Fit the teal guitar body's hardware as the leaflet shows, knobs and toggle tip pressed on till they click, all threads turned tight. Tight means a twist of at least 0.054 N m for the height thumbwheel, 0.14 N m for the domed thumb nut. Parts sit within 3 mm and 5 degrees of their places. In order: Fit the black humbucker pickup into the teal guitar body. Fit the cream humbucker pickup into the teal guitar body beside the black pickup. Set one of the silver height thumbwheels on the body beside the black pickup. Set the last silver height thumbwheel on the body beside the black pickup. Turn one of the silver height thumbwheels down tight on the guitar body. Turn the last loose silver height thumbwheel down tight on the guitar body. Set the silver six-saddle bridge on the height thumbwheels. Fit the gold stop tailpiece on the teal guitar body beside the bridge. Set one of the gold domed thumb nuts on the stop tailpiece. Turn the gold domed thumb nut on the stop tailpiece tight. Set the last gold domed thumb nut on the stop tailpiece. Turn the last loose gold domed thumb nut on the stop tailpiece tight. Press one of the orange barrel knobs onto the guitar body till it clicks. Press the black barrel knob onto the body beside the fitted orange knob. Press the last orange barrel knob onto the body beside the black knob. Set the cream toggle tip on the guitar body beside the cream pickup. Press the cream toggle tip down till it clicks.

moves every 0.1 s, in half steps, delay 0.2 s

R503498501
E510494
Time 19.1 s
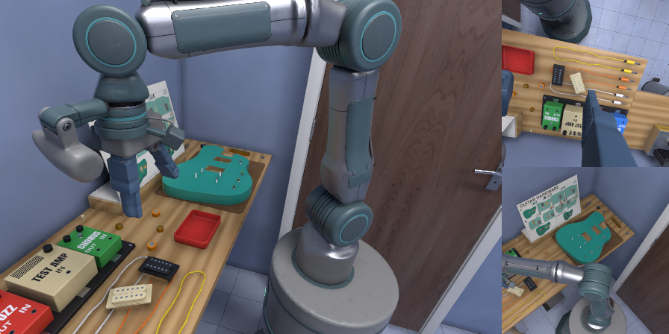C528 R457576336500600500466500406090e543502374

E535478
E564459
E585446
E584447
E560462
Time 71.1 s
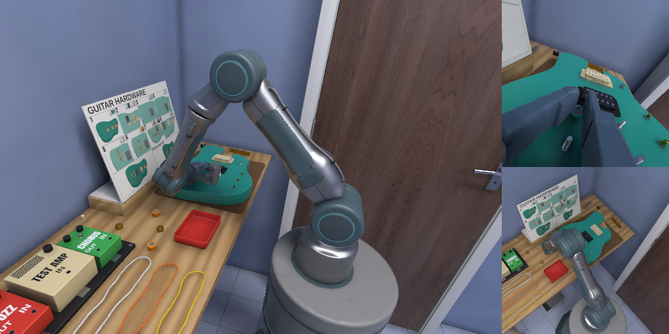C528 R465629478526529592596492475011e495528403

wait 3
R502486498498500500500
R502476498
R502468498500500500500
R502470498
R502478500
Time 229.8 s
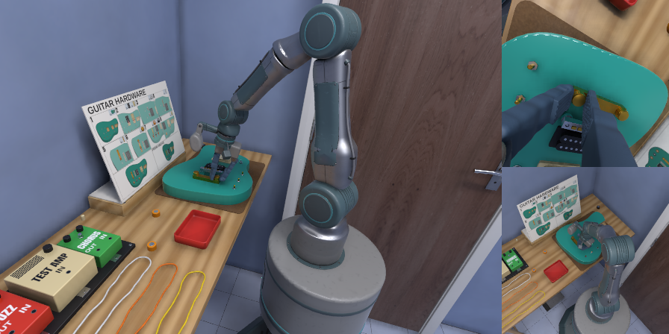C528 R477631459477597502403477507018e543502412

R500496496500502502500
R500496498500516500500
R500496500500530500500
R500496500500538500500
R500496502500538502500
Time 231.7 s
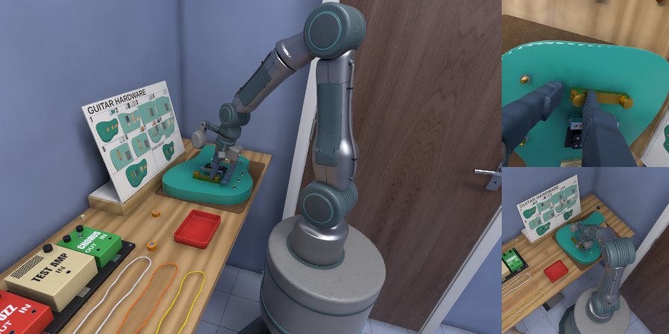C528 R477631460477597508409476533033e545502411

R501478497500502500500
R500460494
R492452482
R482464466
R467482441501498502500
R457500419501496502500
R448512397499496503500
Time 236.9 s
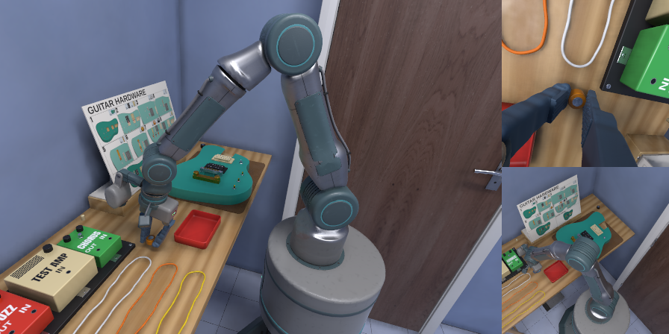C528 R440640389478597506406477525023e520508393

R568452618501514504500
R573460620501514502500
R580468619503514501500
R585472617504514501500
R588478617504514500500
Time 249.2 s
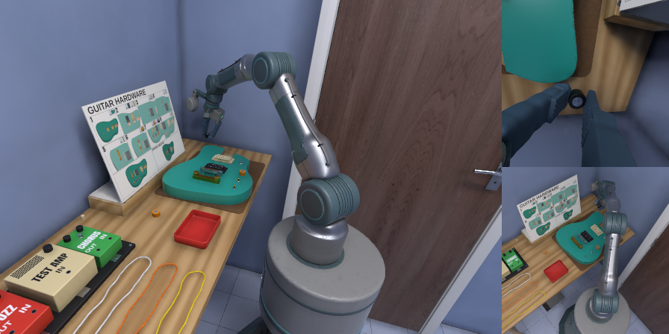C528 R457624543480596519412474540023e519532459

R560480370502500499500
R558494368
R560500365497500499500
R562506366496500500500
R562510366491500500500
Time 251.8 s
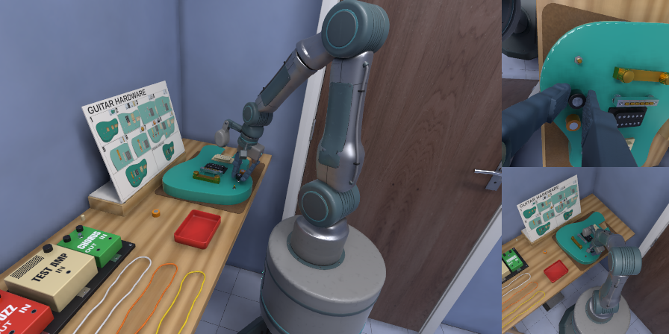C528 R496630465479597511412476540023e553500406

R502508499
R501504497
hold
hold
R501506497
R499510498
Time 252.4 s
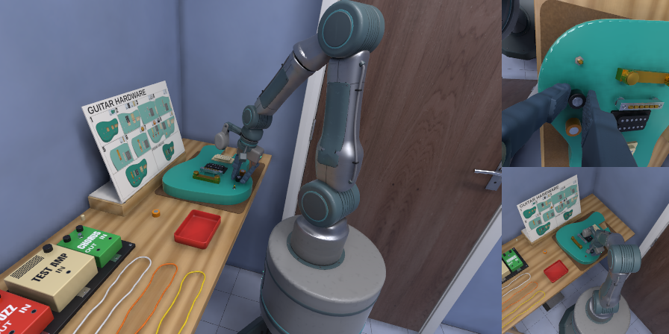C528 R496632465479597511412476540023e552500408

R499514498
R500518500
R498522501
R498526501
hold
hold
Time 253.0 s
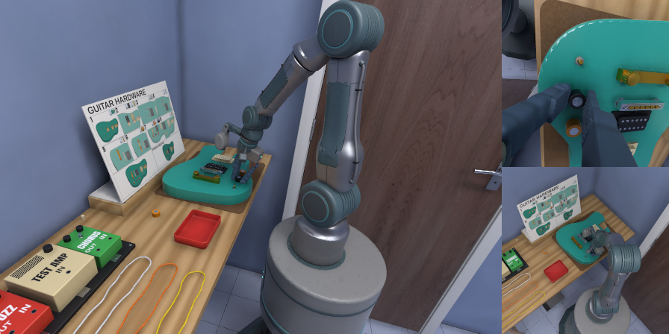C528 R496633465479597511412476540023e551501408

R497518499
R499510498
R499504498
R499496498
hold
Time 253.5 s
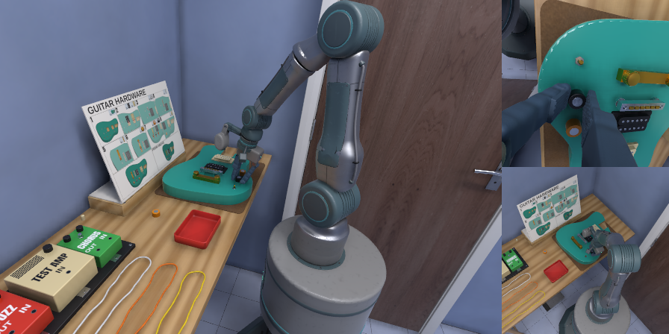C528 R496633465479597510411477540023e551501408

hold
R501498497500500500500
hold
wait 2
R501498497500500500510
hold
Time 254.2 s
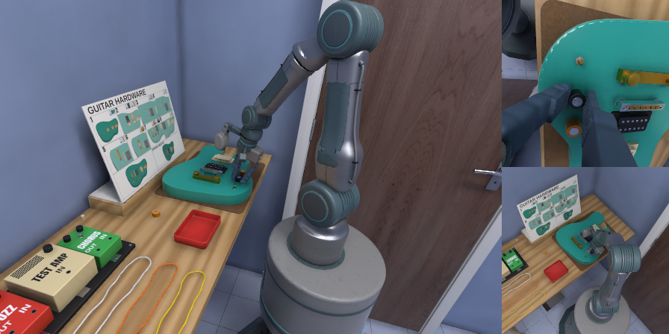C528 R496633465480597510411477540023e551501408

hold
hold
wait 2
R501474497501500502500
R498454496501498502500
R485442485503490501500
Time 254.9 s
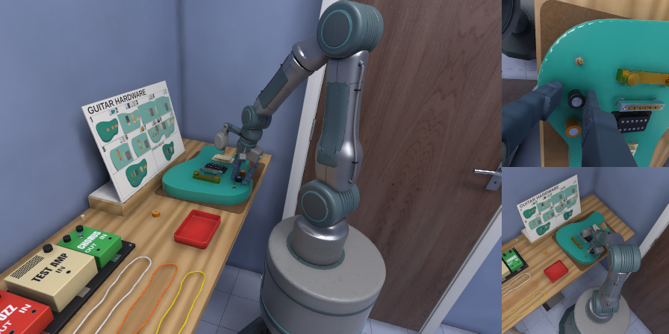C528 R496633465480597510411477540033e551501408

R462450468504482500500
R432466448506470500500
R407480431511458500500
R392496418510450499500
R385506412508446500500
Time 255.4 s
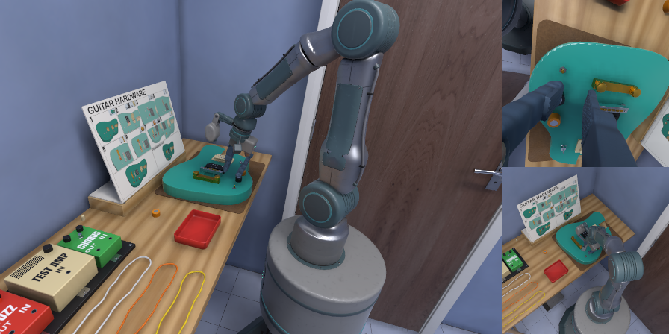C528 R483621456477597511405475521033e556500401

R382518412504446500500
R382526413500446498500
R383532414496446498500
R386534415492446497500
R394532421490448498500
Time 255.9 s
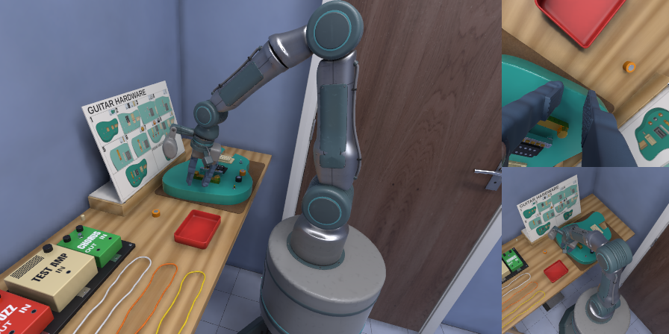C528 R457625436476597506405478480033e543501405

R406528430488452498500
R428522447487462499500
R450516463489474499500
R473514480494486501500
R490514493
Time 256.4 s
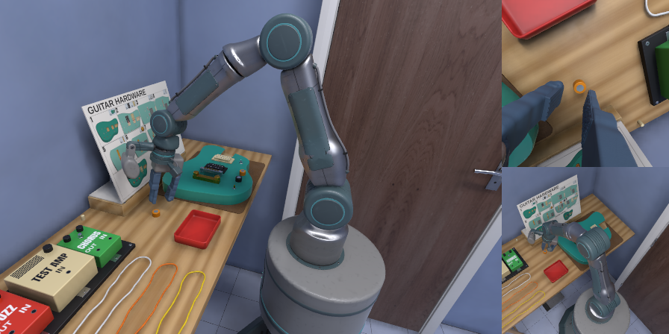C528 R433633419482598489419478445033e517510408

hold
hold
hold
hold
hold
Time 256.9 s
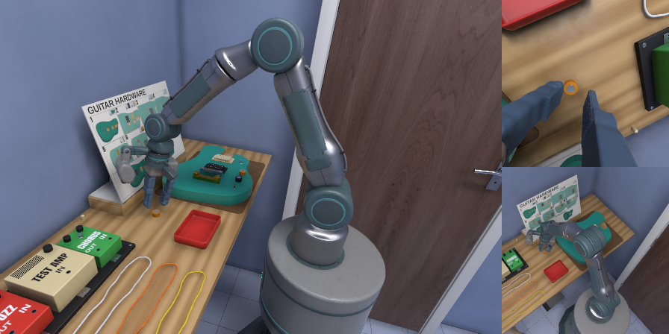C528 R431635418481597488421477443033e515511409

hold
R503498502
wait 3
R503512500498500499500
R503528500
R503540500
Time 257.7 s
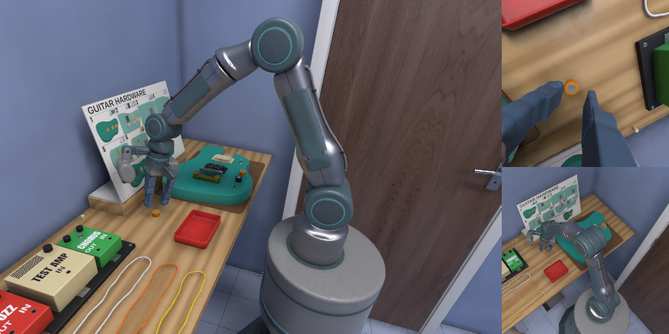C528 R431635418481597487421477444033e515511409

R501542498
R501532498
R503524500
R503510500
hold
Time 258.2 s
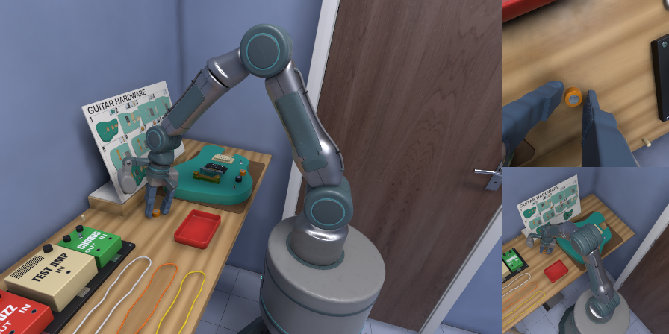C528 R431645418482597487421477444033e510514410

hold
R501506498497500500468
hold
hold
hold
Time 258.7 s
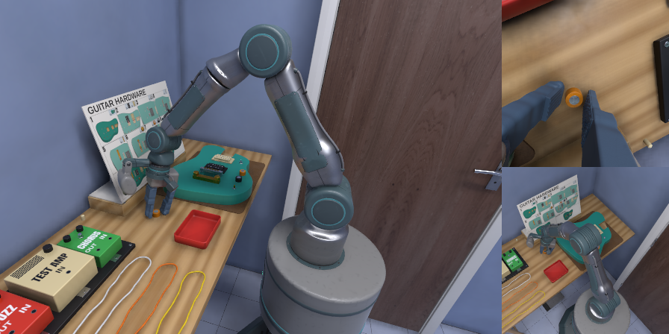C528 R432645418482597487420478444032e509514410

R501504498500500500500
hold
hold
hold
hold
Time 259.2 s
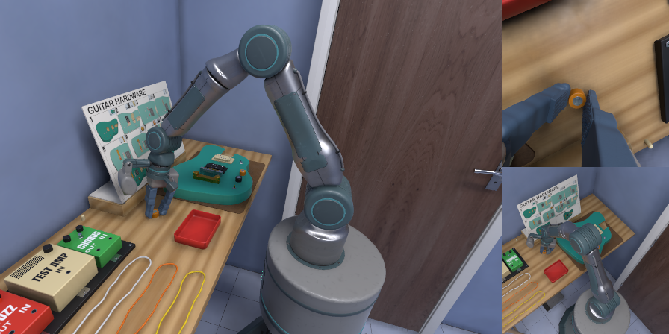C528 R432646418482597487421478444023e509515411

R504482498
R510460503502500501500
R535444513505502504500
R564442528509506504500
R595448543512510504500
R615456555514512505500
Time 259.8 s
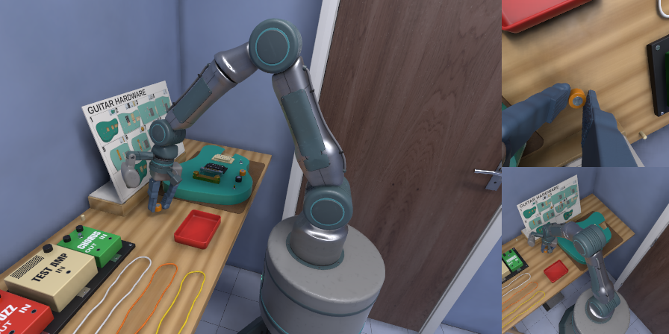C528 R436638420480597489420477444023e515511409

R628460561511512502500
R628460564507510500500
R628462566502510497500
R626470569496510495500
R619482565491508495500
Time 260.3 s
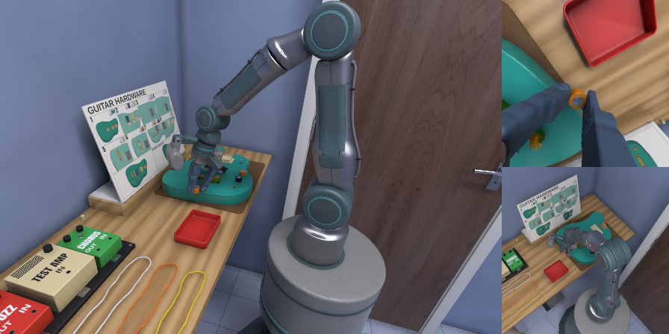C528 R468626436476597498416478450023e547501404

R605496559487506495500
R583508545487506495500
R560512532489504494500
R532514517495502497500
R512514506
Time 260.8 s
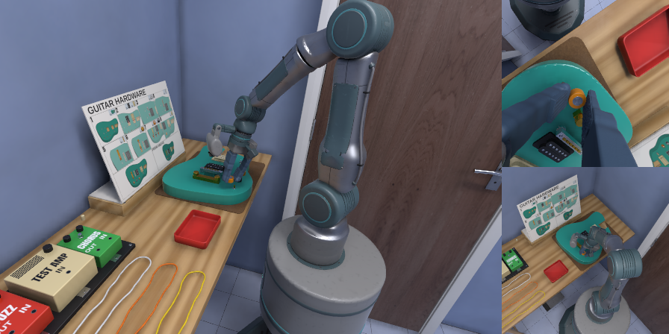C528 R491626449478597490413476458023e554500404

hold
hold
R501498498
hold
hold
hold
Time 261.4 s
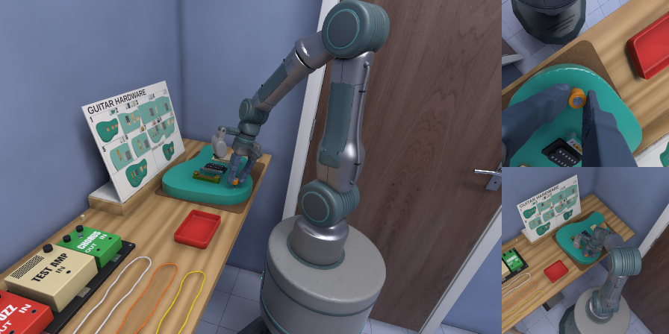C528 R492628450479597489412476458023e553500405

hold
R501498498
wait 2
R502500496
R502502496501500498500
R502506496
R501508498
R503510499
R503510499
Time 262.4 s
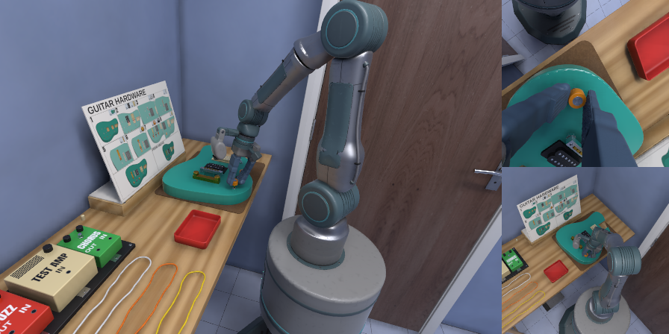C528 R492629449479597489412477458023e553500406

R501512498
R501512498
R501510498
hold
hold
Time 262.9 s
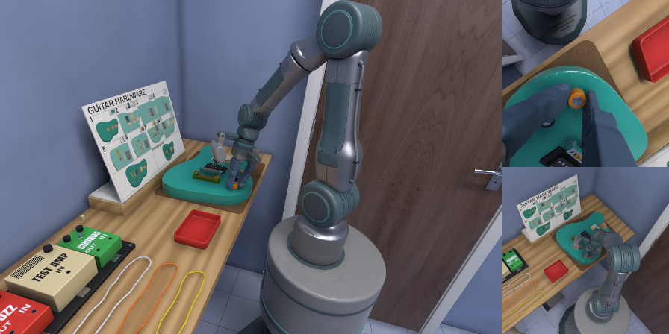C528 R492632449479597489412477458023e551501408

hold
R501506498
R501510498
R499514497
R499520497
R499524497
R497526496
hold
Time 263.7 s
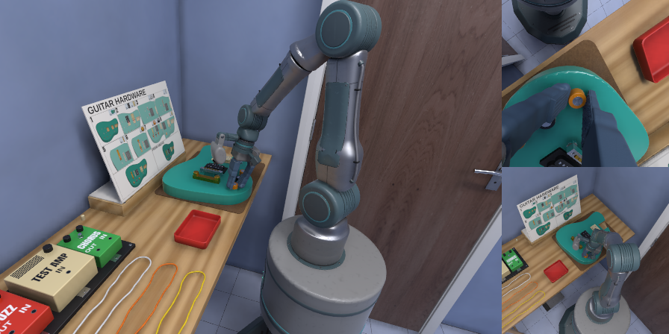C528 R493633449480597490412477458023e550501408

hold
R497518496
R499510497
R499502497
R499496497
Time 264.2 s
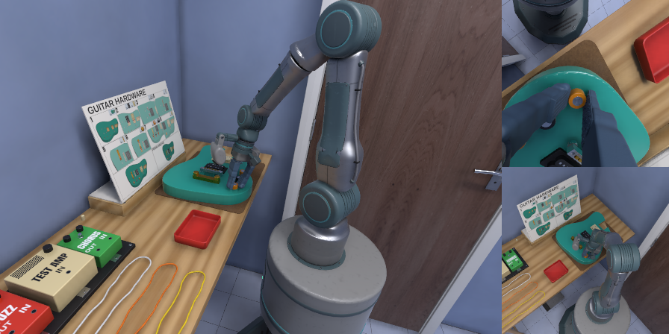C528 R493633449480598491412478458023e550501408

hold
R501494498
hold
hold
R501498498500500500500
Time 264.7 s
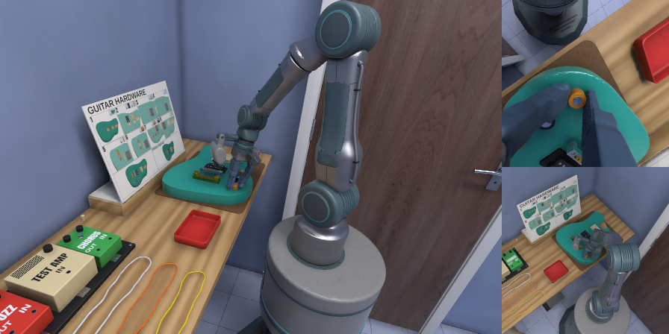C528 R493633449480597490412478458023e550501408

hold
hold
hold
R501498498500500500510
R501498498500500500507
hold
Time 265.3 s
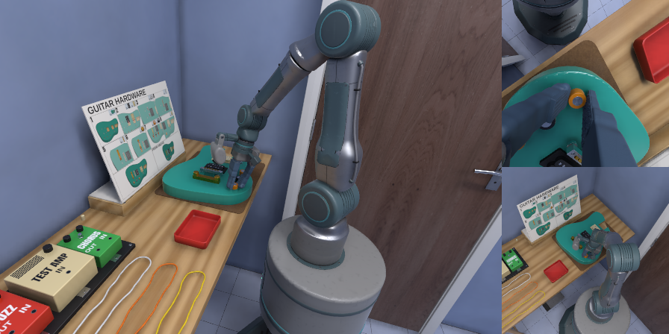C528 R493633449480597490412478458023e550501408

hold
hold
hold
R502484496
R502470496
R501462498
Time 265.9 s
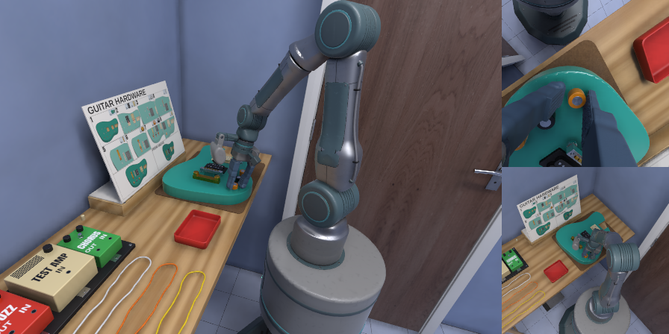C528 R492632449480598490412478458030e551501408

R501470498
R501482498
hold
hold
hold
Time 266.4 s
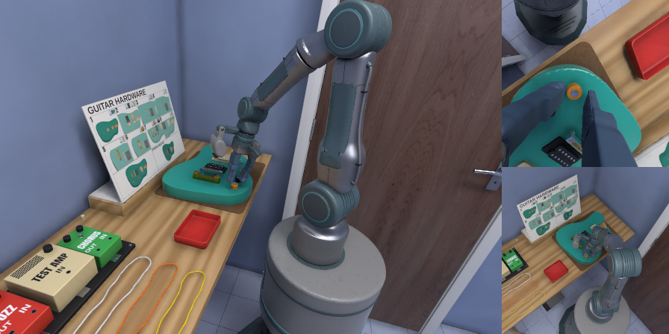C528 R492626449480598490412478458030e554500404

R489490490506488501488
R476482481512472504500
R460472469520452506500
R449468461524438507500
R435464454527426508500
R428464448528420508500
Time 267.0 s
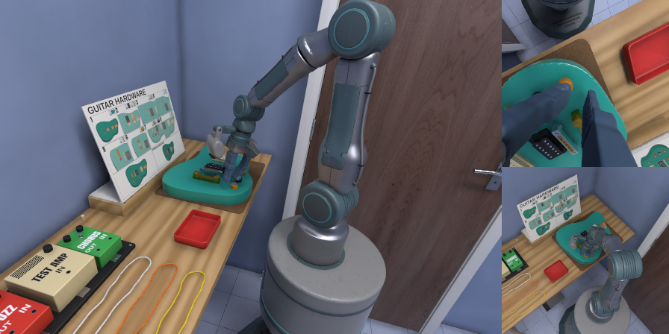C528 R488624446480598493421480442018e556500401

R419468444529416507500
R416476443529416506500
R408488442527414504500
R405496441528414504500
R400504440526414504500
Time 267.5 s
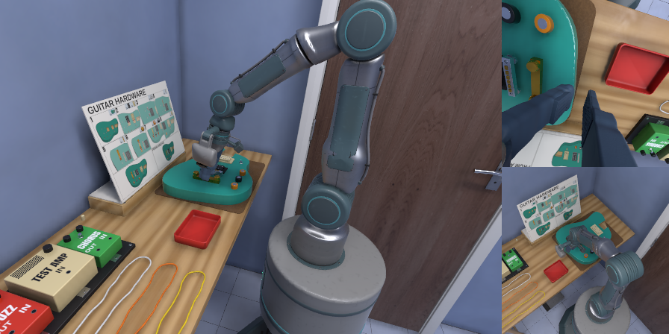C528 R469616433476597503479498402018e556500399

R399510442528414503500
R395518443529416499500
R393522446533416499500
R393524453538418496500
R395526459543420493500
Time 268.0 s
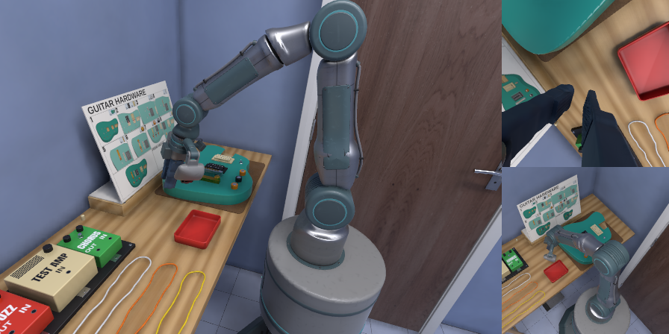C528 R444618419471595507550522416018e540502401

R395528466549424487500
R397530473555428482500
R400530480560432477500
R405528484562436472500
R408528489563440466500
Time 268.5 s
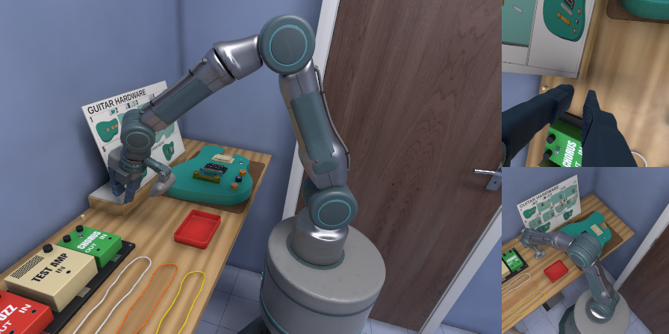C528 R417625408471593524592534480018e514511396

R413528493564444462500
R424524495559454463500
R436520498552462466500
R454512500540474474500
R469510504529484480500
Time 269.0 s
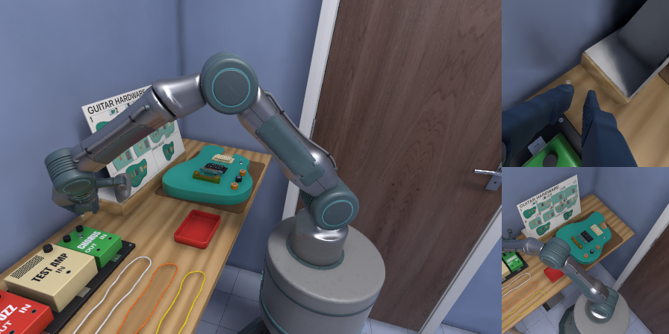C528 R394633405477579557592498539018e489530384

R485506509515492491500
R495508511506496497500
R501502510
hold
R501498501
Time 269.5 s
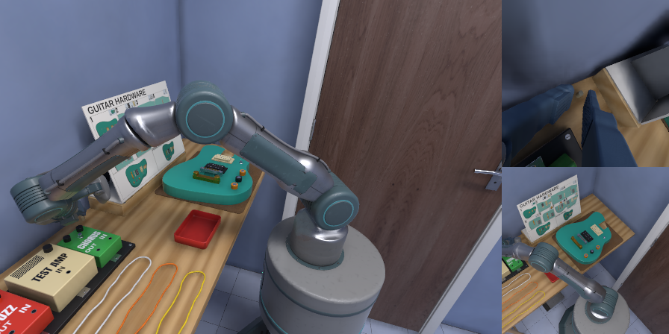C528 R386636405479568570584475549018e480542379

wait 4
R504496504
hold
hold
hold
R500506511
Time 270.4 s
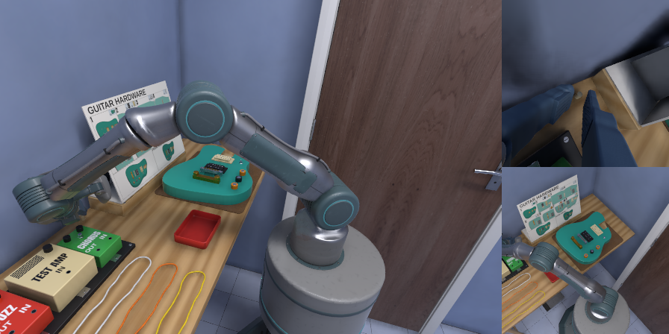C528 R386636406479568570584475549018e480542379

R495516524
R494522534
R492522532499500501500
R494522525
R497522517
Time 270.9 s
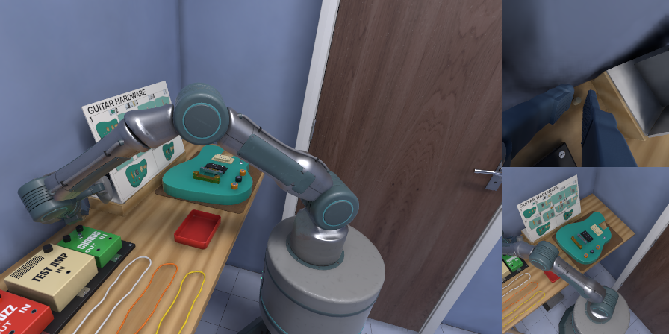C528 R385640411479568570584475549018e478544381

R501514507
hold
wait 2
R500500503500502500497
hold
hold
